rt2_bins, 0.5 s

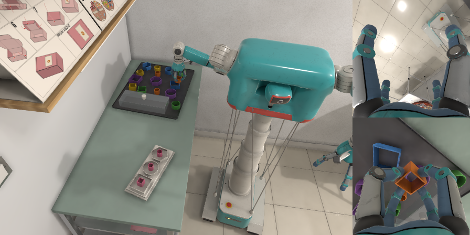R -216 -557 971, 0 0 -100, 99 -14 0, 32, tips 0 -24 122, 23 0 122, 0 22 122, -23 0 122. L 473 213 1223, 0 0 -100, 0 -100 0, 126, tips 0 73 123, 73 0 123, 0 -73 123, -73 0 123. Base. Camera 1098 -183 1929, -69 -20 -69, -29 96 1

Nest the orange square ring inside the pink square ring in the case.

0 225 118 128 128 128 126 219 128 128 128 128 128 128 128 128 128 128 128 128 128 128 128 128 128 128 0 128 128 128 128 128 128 128 128 128 128 128 128 128 128 128
